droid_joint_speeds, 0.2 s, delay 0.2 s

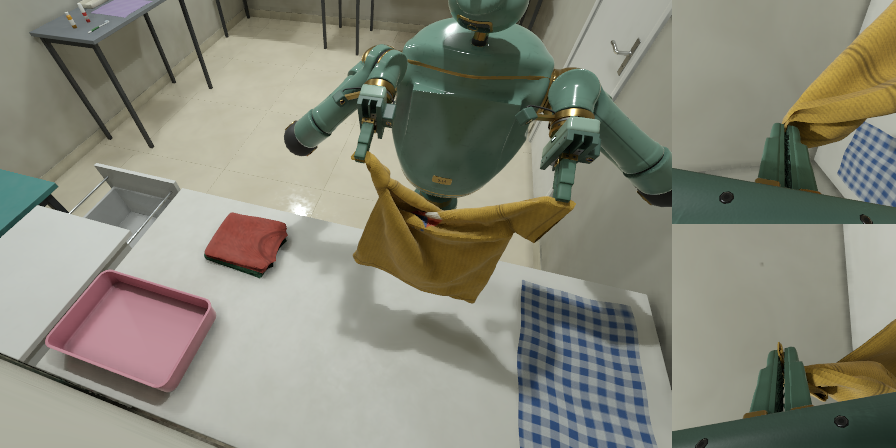R joints 75 30 -35 136 144 154 77, 485 -175 522, 93 2 -37, -37 -1 -93, 4. L joints 85 39 -47 135 92 -140 27, 488 183 520, 92 1 -39, -39 0 -92, 2. Torso joints 388. Base. Camera 993 -38 964, -58 -23 -78, -32 95 -3

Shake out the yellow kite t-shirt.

[0.00, 0.00, 0.00, 0.00, 0.00, 0.00, 0.00, 0.99, 0.00, 0.00, 0.00, 0.00, 0.00, 0.00, 0.00, 1.00, 0.000, 0.000, 0.000, 0.00]
